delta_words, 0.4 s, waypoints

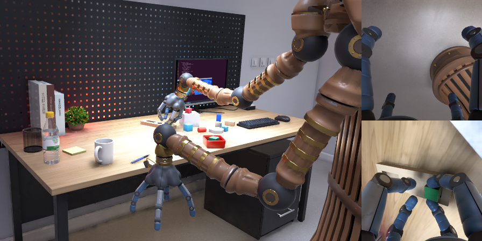R -66 480 2005, -39 90 22, 20 31 -93, 40, tips 0 -29 177, 30 -3 177, -3 30 177, -26 0 176. L -39 611 1140, 0 100 0, 10 0 100, 195, tips 0 110 179, 110 0 179, 0 -110 179, -110 0 179. Camera 1279, 1 23 97, 100 -5 0

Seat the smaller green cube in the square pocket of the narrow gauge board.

R left 5 up 3 away 3 tipaway 0 open 19t500491502i509503502m503510502r489500503 L right 0 tipaway 0
